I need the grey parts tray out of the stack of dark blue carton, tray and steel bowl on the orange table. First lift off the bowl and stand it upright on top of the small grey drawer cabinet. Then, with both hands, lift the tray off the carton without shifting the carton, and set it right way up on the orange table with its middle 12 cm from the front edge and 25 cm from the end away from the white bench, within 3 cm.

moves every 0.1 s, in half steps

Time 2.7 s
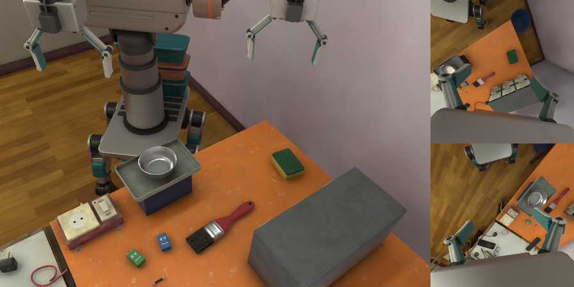C547 R425625425500600500599500489144e351565466 L546625443500600500599500489144e576555522

hold
L489506495
L472518488497500501497
L445534477
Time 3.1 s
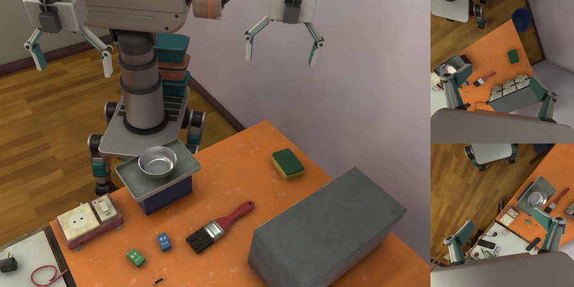C547 R425625425500600500599500489144e351565466 L544626442500600499599500489141e575555521

L420552465494500501500
L401562457494500501500e482494423
L390570452492500502495e488508407
L385572452492500502500e481506400
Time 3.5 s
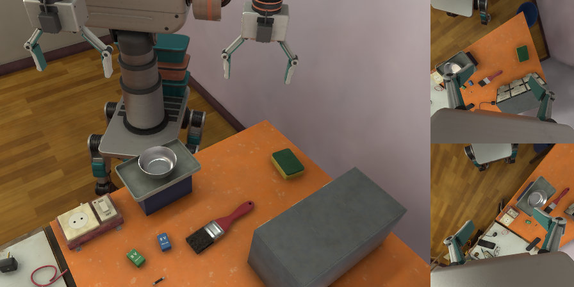C547 R425625425500600500599500489144e351565466 L529636436501600497599499489136e572554510

L384572450491500503500e478514393
L384572450491500503500e471518389
L381572451491500503496e469526385
L382574449491500503500e464534382
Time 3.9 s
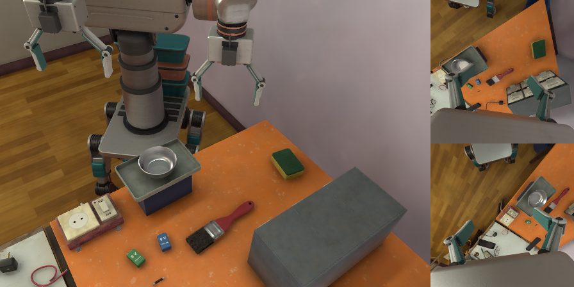C547 R425625425500600500599500489144e351565466 L511647428501600493599498489132e567555492

L382574449491502503500e464546379
L382574449489502505500e461558379
L382572449489500505497e458568380
L382572449e446564386
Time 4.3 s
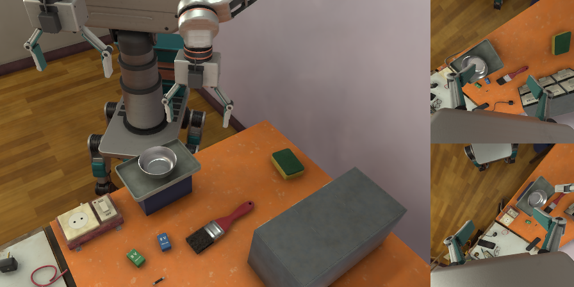C547 R425625425500600500599500489144e351565466 L493659420500599489599499488129e560562473

L382572449492500504500e431562391
L387568453491500503500e428558403
L397564457
L415552464492500504500e438540439
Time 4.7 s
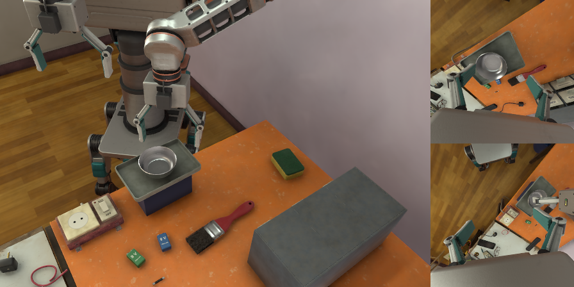C547 R425625425500600500599500489144e351565466 L476669413499599485599499489129e548571457

L437538472e458538455
L462524481e480538469
L480512491496500502500e492526483
Le500514493
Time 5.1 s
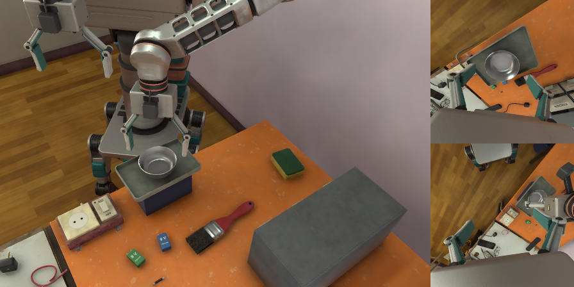C547 R425625425500600500599500489144e351565466 L469673410498599484599500489129e543576450

hold
hold
hold
L501514498500500500496
L499528497500500500491e500520490
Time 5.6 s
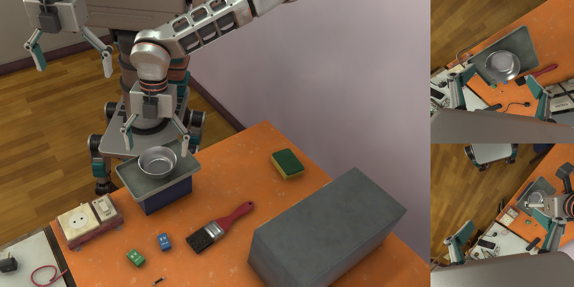C547 R425625425500600500599500489144e351565466 L469674410498598483599500489129e543577450

L501542498e500530486
L500548500500500500490e498532484
L500540500e499528487
L499530502
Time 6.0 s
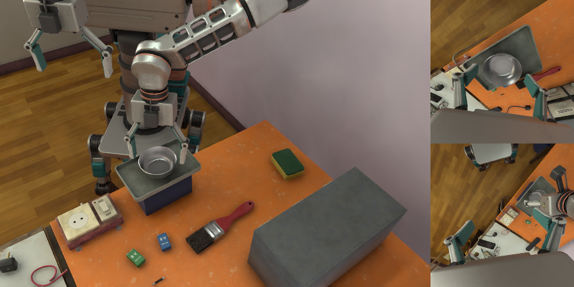C547 R425625425500600500599500489144e351565466 L469680410498599483599500489119e543582448

L498518499
hold
hold
L500500500500500500466
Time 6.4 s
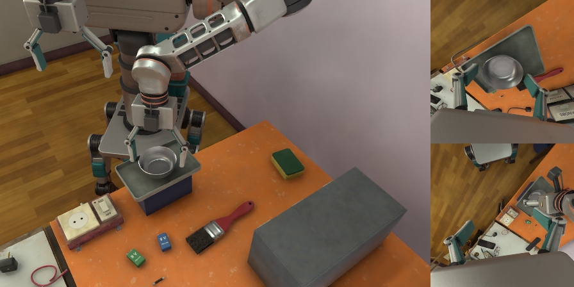C547 R425625425500600500599500489144e351565466 L469683410498598483599500489119e542583447

hold
hold
hold
hold
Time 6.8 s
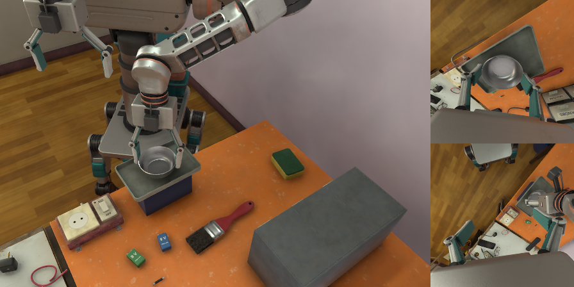C547 R425625425500600500599500489144e351565466 L469683410498598483599500489097e542583447

hold
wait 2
L503478499
L509456497
L536440483e537480527
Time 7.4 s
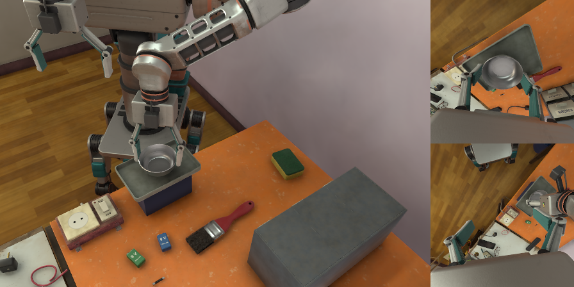C547 R425625425500600500599500489144e351565466 L470679409498598483599500489097e543582448

L568438471e559488538
L601448455e579504544
L620460448e586514548
L629468445e583520549
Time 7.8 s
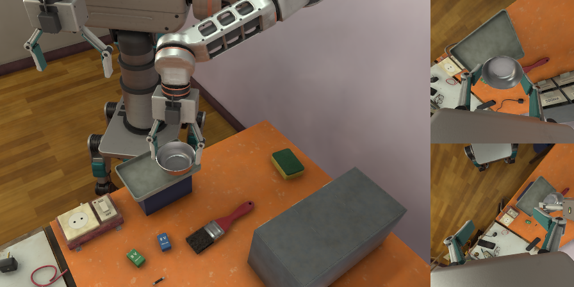C547 R425625425500600500599500489144e351565466 L485671403498598483599500489097e554581454

L635470444e577526547
L636472442e564510548
L636470442e552502545
L636472442
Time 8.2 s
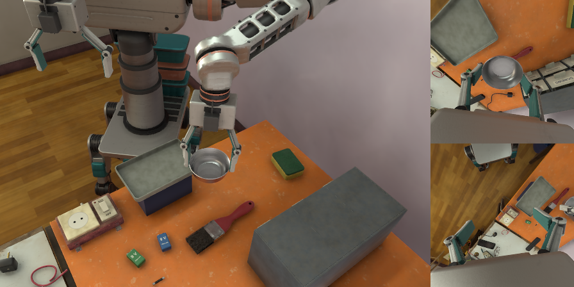C547 R425625425500600500599500489144e351565466 L506666394497599483599501488097e565584462

L633472443
L636476442
L637480440e530524520
L637488440
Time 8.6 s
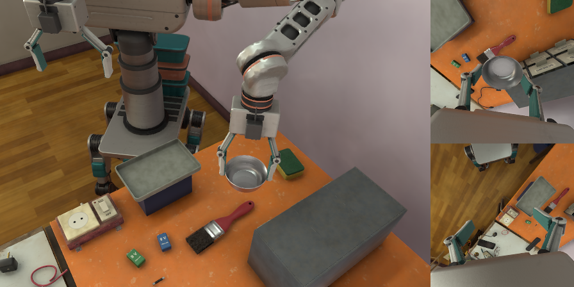C547 R425625425500600500599500489144e351565466 L527662384497599483599501488097e571586467

L637496440e513518506
L637502440e504514498
L637506440
L636508442
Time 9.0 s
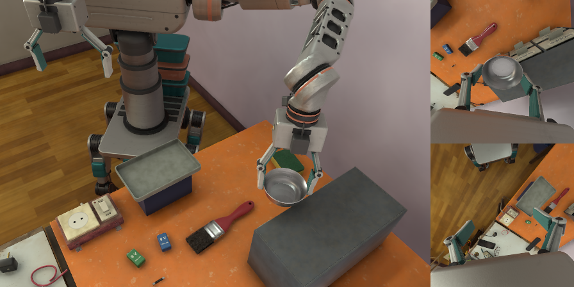C547 R425625425500600500599500489144e351565466 L549663375497599483599501488097e572589467

L636510442
L626510445
L613508451
L586506462
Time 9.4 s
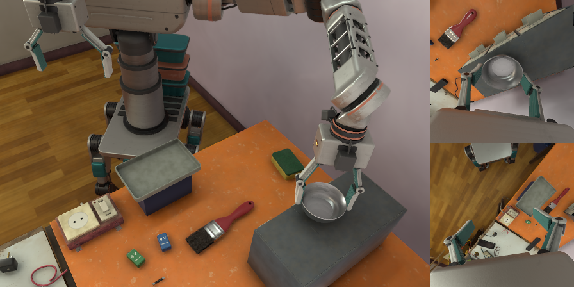C547 R425625425500600500599500489144e351565466 L568664366497599483599501489097e569593462

L564504473
L536502483
hold
hold
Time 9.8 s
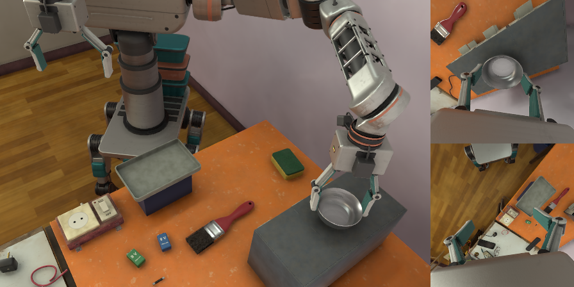C547 R425625425500600500599500489144e351565466 L575665364498598483599500489097e567596459

hold
hold
L500510500
L500518500
L500526500
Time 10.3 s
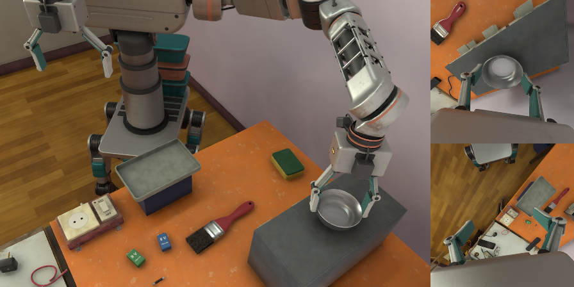C547 R425625425500600500599500489144e351565466 L575666364498598483599500489097e567596459

L500526500
L500518500
hold
hold
hold
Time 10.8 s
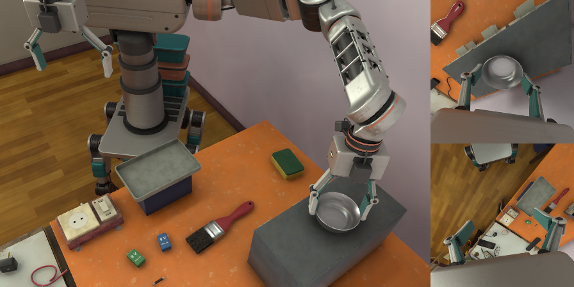C547 R425625425500600500599500489144e351565466 L575669364498598483599500489097e567597458

L500506500500500500523
hold
hold
hold
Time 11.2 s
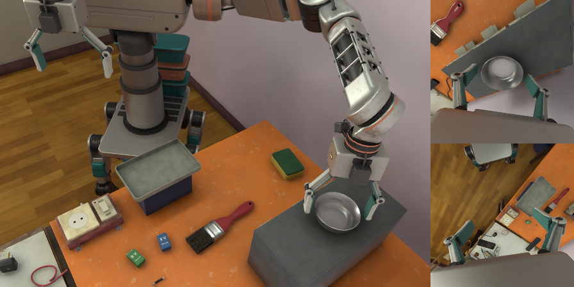C547 R425625425500600500599500489144e351565466 L575670364498599483599500489120e567598458

hold
hold
hold
R502512497503506499490 L500474500
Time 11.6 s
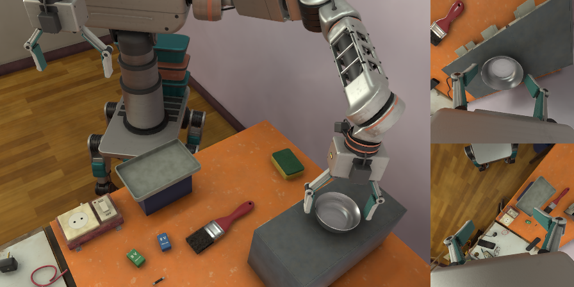C547 R425625425500600500599500489144e351565466 L575669364498598483599500489120e567597459

R507524493507510497472 L495450504500502500485
R513544487512520493500 L468432515501510498500
R517560482514526490466 L436436534504518498469
R522572479518532488500 L403454550507528497500e525466538
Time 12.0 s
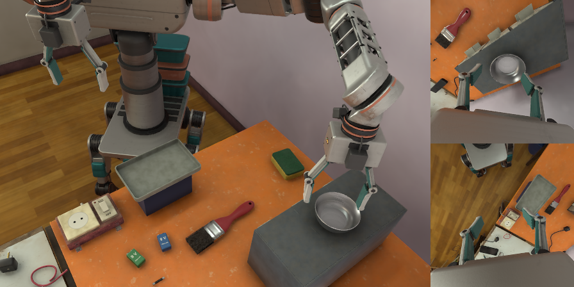C547 R427632423504600506598498478097e352569463 L569660366498599483599499483090e568593461

R523578477518534488476 L381474565507534497471
R526580476521536487500 L370494571508538496500
R526580476521536487477 L364506572509538497482
R524580475521536487500 L363518574509540497500
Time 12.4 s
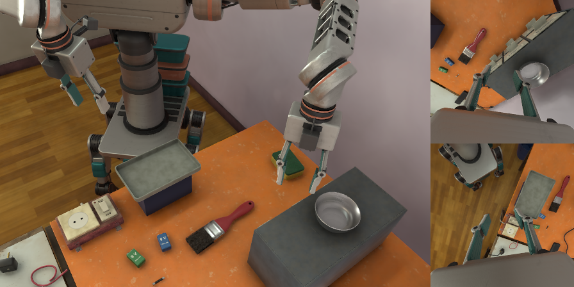C547 R431645420512598516591495459061e353580458 L549658377498599487593497464058e572589467

R524580475521536487477 L363528571509540497482e499494502
R526580476519536489500 L366540573509540497500
R527580475518536488481 L368546570509540497484
R525582474518538488500 L368550570509540497500e471482478
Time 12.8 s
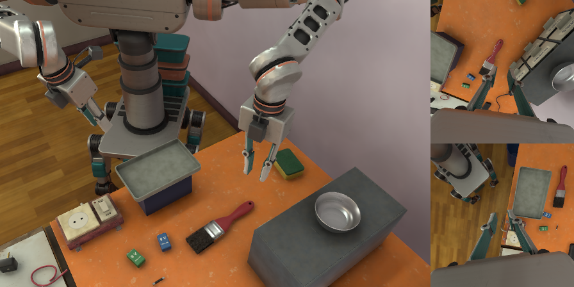C547 R435657416522595523581495442029e354592453 L528664388498600492583497445029e571587466

R524580475519538486493 L368552570509540497493e461478471
R524580475521536487500 L370554571508538498500
R524578475518534488500 L372554571508538498500
R523570477517532490500 L381550565508536498500
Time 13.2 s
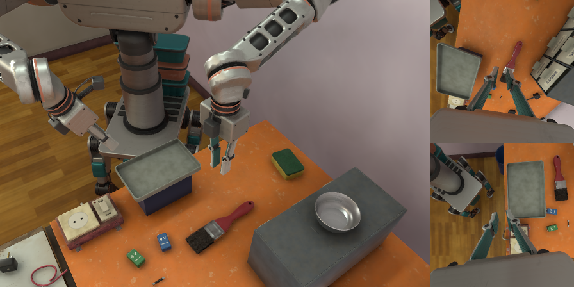C547 R438668412532591527570497428022e355604451 L510671398499600496572498430022e565584461

R520560482514528490500 L393544558507532497500e450498459
R515546486510522492500 L414534545506526499500e459504465
R510532490508516496500 L438526535504518501500e467506473
R507520493 L465516520503512499500e484508484
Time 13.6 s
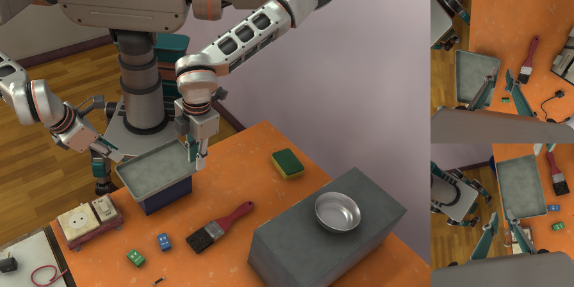C547 R441677409540587529559500419022e356612450 L494678406500600500559499419022e557584456

L483508510502506501500e491506492
hold
hold
hold
L500500500
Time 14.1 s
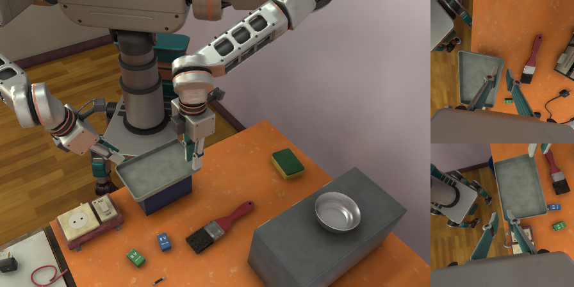C547 R441678409540587529558500418022e356613450 L493679407500600500558500418022e556584455

R500502500 L500502500
R502512501 L500512500
R505524503 L501526498
R507538504 L501538498
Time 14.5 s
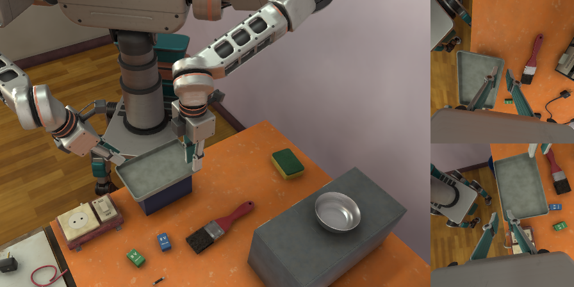C547 R442680409540587529558500418022e356614450 L493681407500600500558500418022e556585454

R508542506 L501544498
R508538506 L501538498
R507528504 L500530500
R505518503
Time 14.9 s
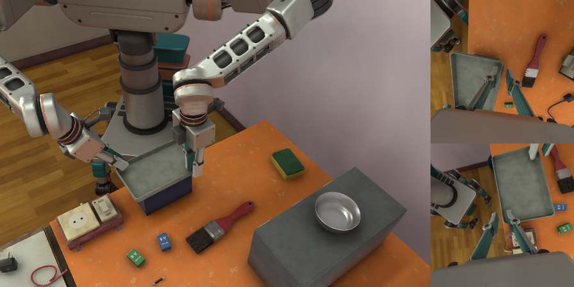C547 R443685410540587529558500418022e357618450 L493686407500600500558500418022e556588453

L500508500
hold
R500500500501500498478 L500502500500500500478
hold
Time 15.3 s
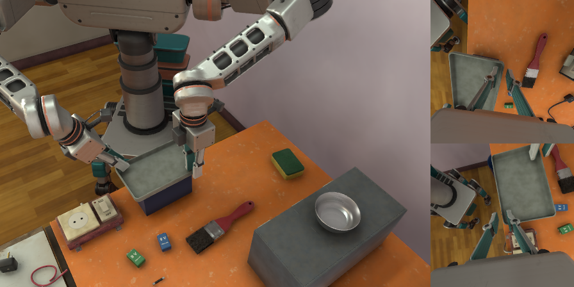C547 R443686410541587529558500418022e357618450 L493687407500600500558500418022e556588453

hold
hold
hold
hold
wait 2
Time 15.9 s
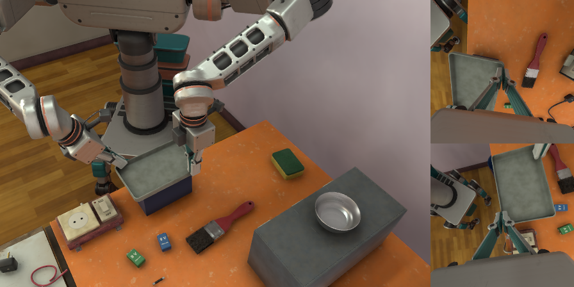C547 R443686410541586529558500418002e357619450 L493687407500600500558500418002e556588453

R500484500 L502482501
R505468503 L504468501
R523458516499508502500 L522458503500508500500
R547460534499516502500 L543460508500516500500
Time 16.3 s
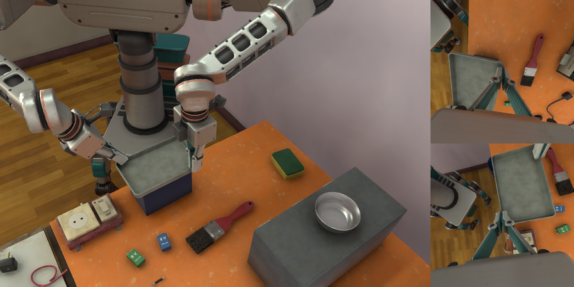C547 R445682411541586528556500417002e357617450 L495683407500600500556500417002e556586454

R574474555500524500500 L570474511500524500500
R594486568500530500500 L585486514501530498500e558498549
R605494576500534500500 L594494515501534498500e555494551
R612498578501536498500 L594496515501536498500e553496553
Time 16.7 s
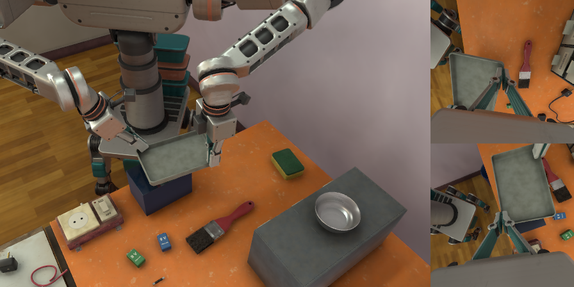C547 R459679422545587520542500409002e356616450 L508680409499600500542501409002e566586461

R613498579501536498500 L593498517499536497500e555506554
R614500577501536498500 L591500518499536497500e557516555
R615500576501536498500 L590500517498536499500e557528555
R615500576501536498500 L589500519498536499500
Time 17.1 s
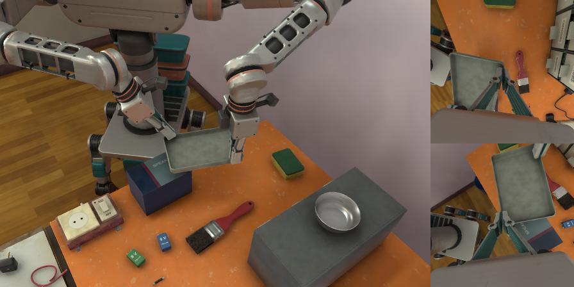C547 R477679433549587511523499403002e363615450 L522680411500600500523500403002e575588470

R617500574501536498500 L586502519498534499500
R613506572501534498500 L581508519500534500500
R598530559501528498500 L569532515501528498500
R575558546501522498500 L553560511501522498500
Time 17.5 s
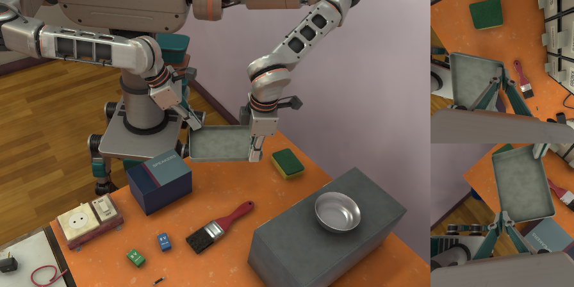C547 R494681444550587502505499400002e377614451 L534682414499600500505500400002e583594479

R545588526 L530588509e504520498
R523604513 L515604503498506499500e489504481
R508608506 L504608501e476494464
R502602501 L500602500e472494459
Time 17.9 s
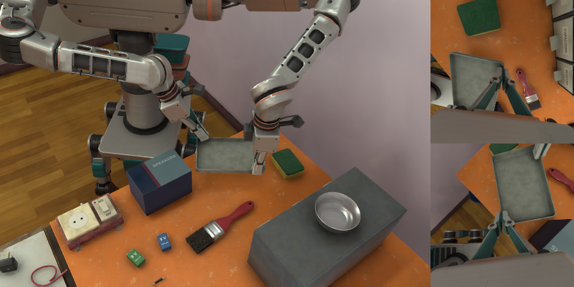C547 R498697447551586501501500400002e383623452 L537698415500600500501500400002e582596477

R499586502 L500584500e474496463
R500564500 L500564500e473494465
R500538500 L500538500e483494479
Le487490487
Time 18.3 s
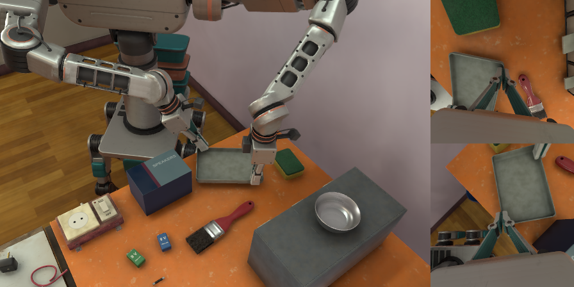C547 R498707447551586501501500400002e384630453 L537708415500600500501500400002e578595472

hold
hold
hold
hold
R500510500 L500508500
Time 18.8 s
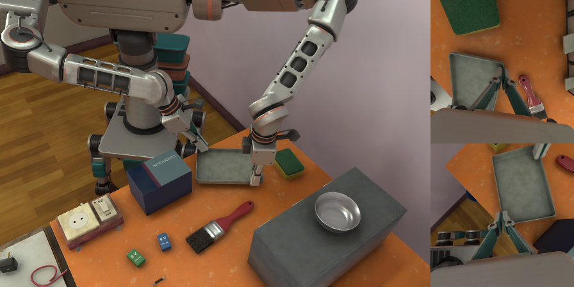C547 R498707447551586500501500400002e384630454 L537709415500600500501500400002e578594471

R499516502 L500516500
R499524502501500503500 L500522500
R500522500 L500522500
R500516500 L500516500e492502490
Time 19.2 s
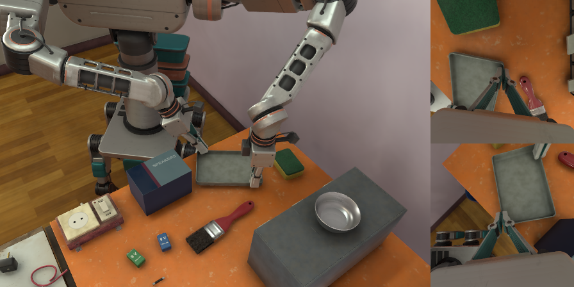C547 R498710447551586500501500400002e384632454 L537711415500600500501500400002e577595470

Le493494493
hold
hold
hold
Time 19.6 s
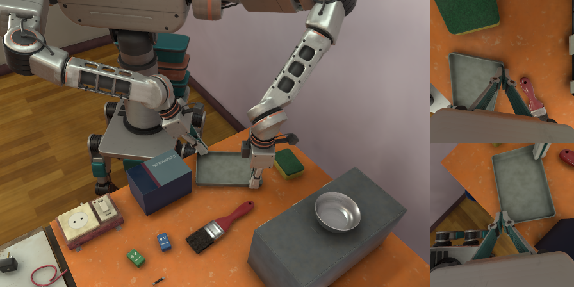C547 R498711447550586500501500400002e384632454 L537712415500600500501500400002e576595469

hold
R500504500500500500510 L500502500500500500510
hold
hold
hold
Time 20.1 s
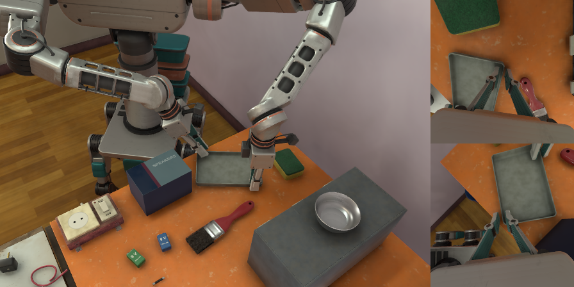C547 R498712447550586501501500400016e384633454 L537713415500600500501500400016e576595469

R500498500
hold
R500486500 L500488500
R497464501 L500466500
R491432499500500500520 L500432500500500500520
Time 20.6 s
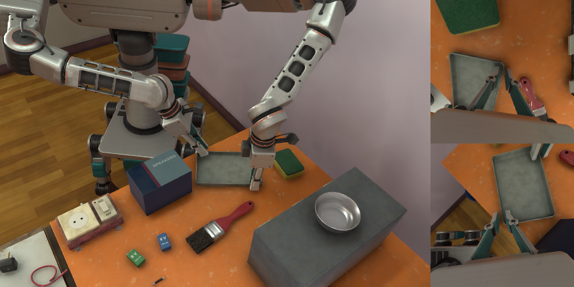C547 R498711447550586501501500400016e384631454 L537712415500600500501500400016e576594470

R483400500 L500398500
R476380500500500500540 L500380500501500498540
R474376502500500500540 L500376500501500498540
R476390500502500501540 L501392503501500498540
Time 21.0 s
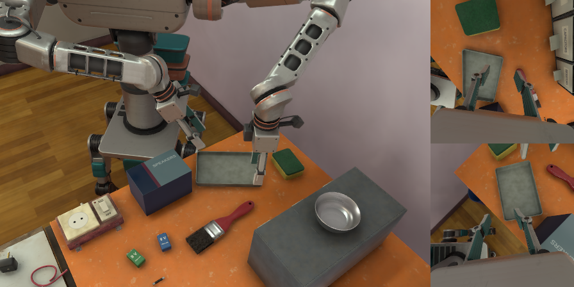C547 R495693447550586500501500400072e379621452 L537694415500600499501499400070e578587476

R483414500502500501538 L499416502502500501540e505472528
R488444499 L500444500e505486518
R494470501 L500470500
L501486498
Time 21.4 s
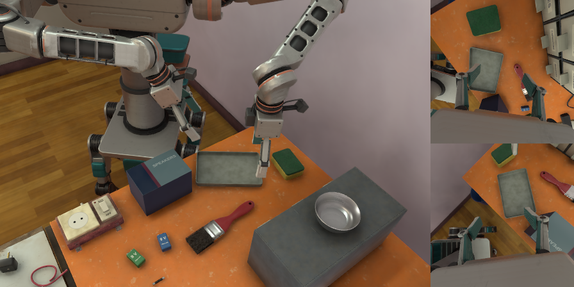C547 R493682447550587500501500400110e377614451 L537683415500600500501500400110e580584480

hold
hold
hold
hold
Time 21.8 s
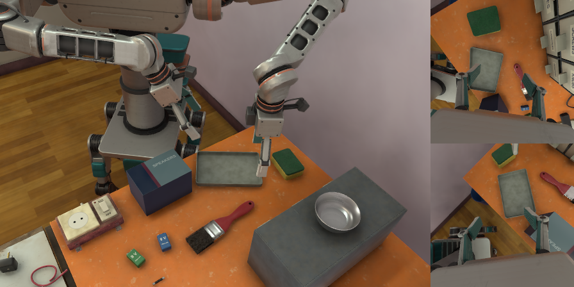C547 R493681447550587501501500400110e377613451 L537682415500600500501500400110e580583480

hold
hold
hold
hold
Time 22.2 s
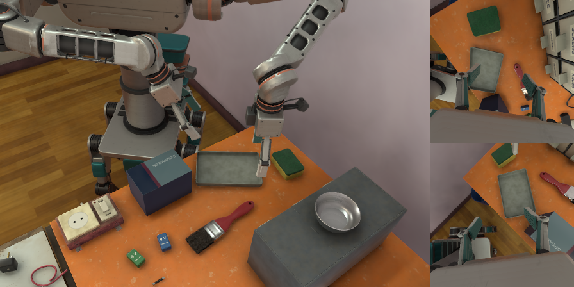C547 R493681447550587501501500400110e377613451 L537682415500600500501500400110e580583480

hold
hold
hold
hold
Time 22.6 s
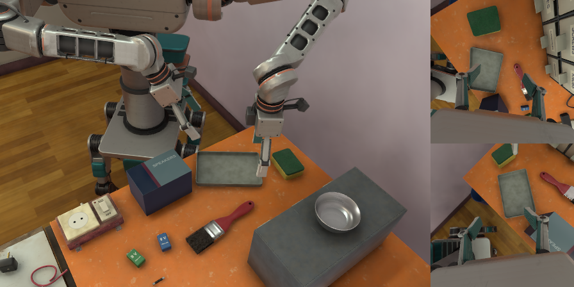C547 R493681447550587501501500400110e377613451 L537682415500600500501500400110e580583480

done
